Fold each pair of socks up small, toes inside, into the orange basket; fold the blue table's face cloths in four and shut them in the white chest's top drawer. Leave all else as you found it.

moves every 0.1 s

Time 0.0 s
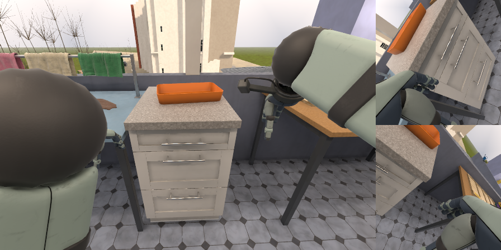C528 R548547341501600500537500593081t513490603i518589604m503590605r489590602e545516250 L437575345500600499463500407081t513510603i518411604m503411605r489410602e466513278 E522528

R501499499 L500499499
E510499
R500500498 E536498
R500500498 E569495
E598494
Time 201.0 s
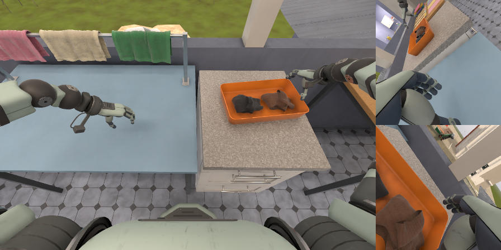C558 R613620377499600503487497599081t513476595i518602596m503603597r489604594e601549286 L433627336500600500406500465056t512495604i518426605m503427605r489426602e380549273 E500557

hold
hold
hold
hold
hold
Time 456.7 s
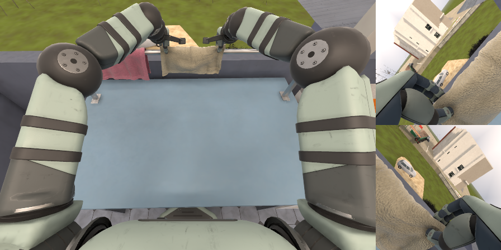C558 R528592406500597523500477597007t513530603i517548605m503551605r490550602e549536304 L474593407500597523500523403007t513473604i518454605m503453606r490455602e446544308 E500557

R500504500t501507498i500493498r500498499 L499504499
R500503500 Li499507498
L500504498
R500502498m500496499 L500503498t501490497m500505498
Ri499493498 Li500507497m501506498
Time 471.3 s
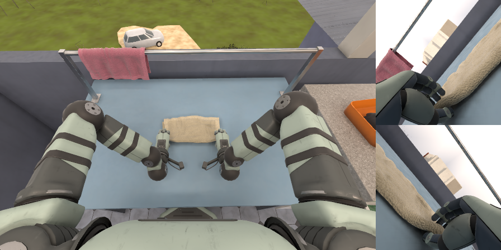C558 R530662338500582557500443582023t512522604i518558605m503558606r490557602e562575311 L472662338500583556500556417023t513477604i518442605m503442605r490443602e429582310 E500557

Ri500499500
Ri500499500m500499500
R500500498 L500499498
R499498495 L500498495t500502501
R499497492t500498501 L501497492t500501500
R500496490t500499501 L500496490
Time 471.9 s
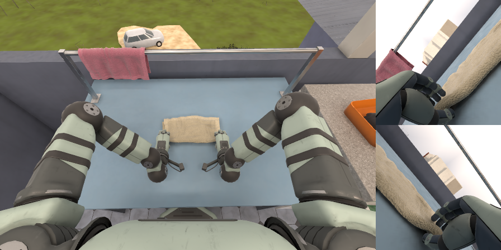C558 R530661336500583556500444583023t512521605i518557605m503557605r490557602e563576311 L472662336500583556500556417023t512479605i518444605m503443605r490443602e428583310 E500557

R500495489 L500495489t500499500
R500493488499500500500t500501500 L500494489
R500492488 L500493488499501500500e495497499
R500491489499500500500 L500491489498500500500e493497500
R500490491498500500500 L500490491498500500500e490497498
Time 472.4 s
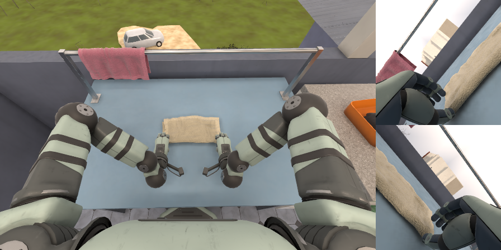C558 R530658331500584555500445584022t512522605i518557605m503557605r490557602e567576310 L472658331500584555500555416022t513478605i518444605m503443605r490443602e424583309 E500557

R500489494497500500500 L500490494497500500500
R500490497497500500500 L499489497497500500500
R500490498496500500500 L499489499496500500500
R500490499496500500500 L500490499496500500500
R500490499497500500500 L501491499497500500500
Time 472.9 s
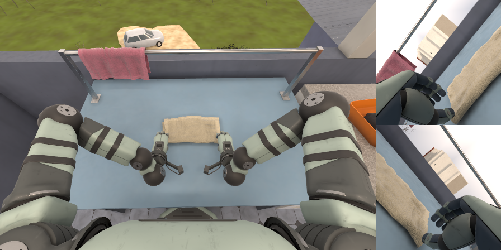C558 R530652329500587549500451587022t512522605i518557605m503557605r490557602e575572308 L472653329500587549500549413022t513478605i518444605m503443605r490443602e416582307 E500557

R499492499498500501500 L501493499498500500500
hold
hold
hold
hold
L500499499
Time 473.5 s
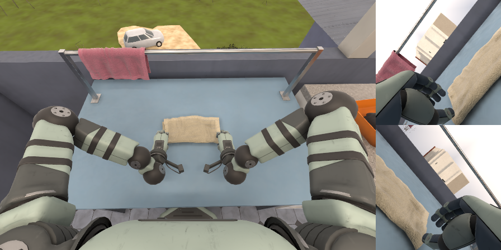C558 R530651329500588548500452588022t512522605i518557605m503557605r490557602e578571307 L472652329500588548500548412022t513478605i518444605m503443605r490443602e413582306 E500557

Le504492502
Le510485506
Le513483507
Le514483507
Le516483508
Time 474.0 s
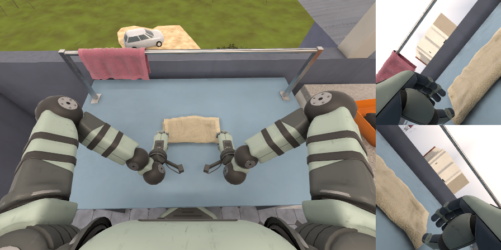C558 R530651329500588548500452588022t512522605i518557605m503557605r490557602e577571307 L472652329500588548500548412022t513478605i518444605m503443605r490443602e418576309 E500557

Le518485507
Le519487507
L499500499e520489506
Le520491504
Le522492504
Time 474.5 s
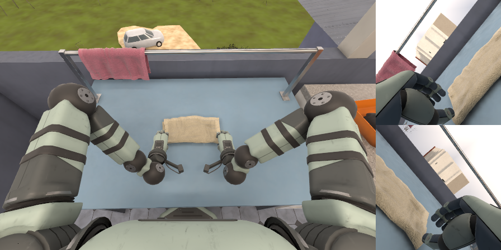C558 R530651329500588548500452588022t512522605i518557605m503557605r490557602e577571307 L472652329500588548500548412022t513478605i518444605m503443605r490443602e429569312 E500557

R500499499 Le524494504
Le522496503
Re492492503
Re484486505
R499500499e481485507
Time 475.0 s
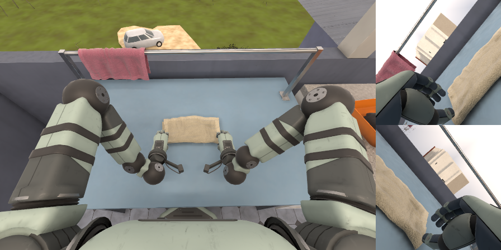C558 R530651329499588548500452588022t512522605i518557605m503557605r490557602e574568308 L472652330500588548500548412022t513478605i518444605m503443605r490443602e438567313 E500557

Re480486506
Re479488505
Re476490505
Re475490504
R500499499500500499500e473492503
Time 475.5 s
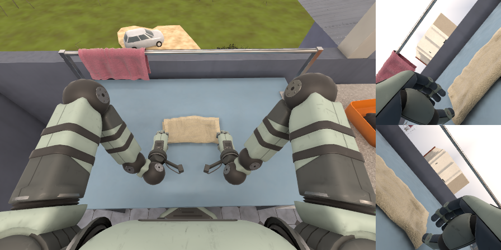C558 R530651329500588548500452588022t512522605i518557605m503557605r490557602e562562311 L472652329500588548500548412022t513478605i518444605m503443605r490443602e438567313 E500557

Re475497503
Re476499502
Re474500501
Re471501500
Re472506500
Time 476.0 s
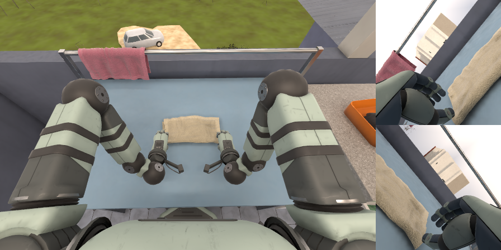C558 R530651329500588548500452588022t512522605i518557605m503557605r490557602e546560312 L472652330500588548500548412022t513478605i518444605m503443605r490443602e438567313 E500557

Rt500499500i500501500m500501500r500501500e475506499 L500499499499501500500t500502500i500498500m500499500r500498500
R499498503499497500500t500496500i500505500m500505500r500505500e486498498 L501498501499504500500t500505500i500495500m500495500r500494500
R499496507497493500500t500492500i500508500m500508500r500508500e501492499 L502495503498507500500t500508500i500491500m500492500r500491500
R500494509497491499500t500490500i500510500m500510500r500510500e510485499 L502493503497509501500t500510500i500490500m500490500r500490500
R500493510497490499500t500491500i500508500m500509500r500508500 L503493504497510501500t500509500i500492500m500492500r500492500
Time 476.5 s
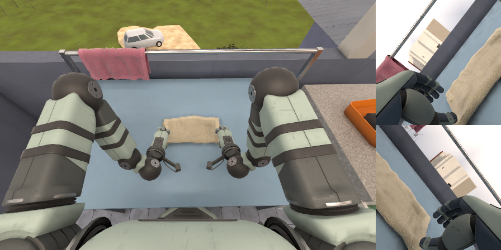C558 R529650333497589545490455589040t512513605i518566605m503566606r490566602e540558311 L473650331504589544490545411041t512487605i518434605m503434605r490433602e436562312 E500557

R499494511496488499500i500505500 L503494504496511501500
R498493512496487499500 L503494505496512501500
R497493513496487499500e535481494 L504494505496513501500t500501500
R497494513496487499500e526479494 L505494505496514502500
R496494513496486499500e511482494 L505494505495514501500
